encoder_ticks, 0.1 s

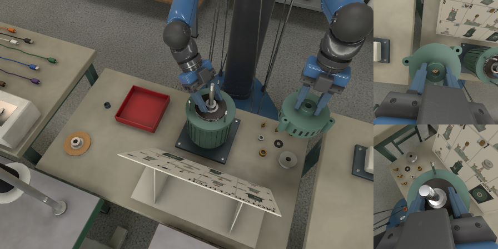R joints -2 -11 99 34 -66 -61, 448 -92 207, 38 52 -77, 81 -59 0, 53. L joints -7 2 114 2 -100 -5, 485 162 313, 25 -6 -97, -22 -98 0, 39. Torso joints 845. Base. Camera 938 -45 914, -49 -13 -86, -20 98 -3
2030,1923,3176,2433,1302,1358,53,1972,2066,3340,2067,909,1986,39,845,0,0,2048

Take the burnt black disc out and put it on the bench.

2028,1923,3173,2433,1306,1358,54,1972,2066,3342,2067,908,1987,29,845,0,0,2048
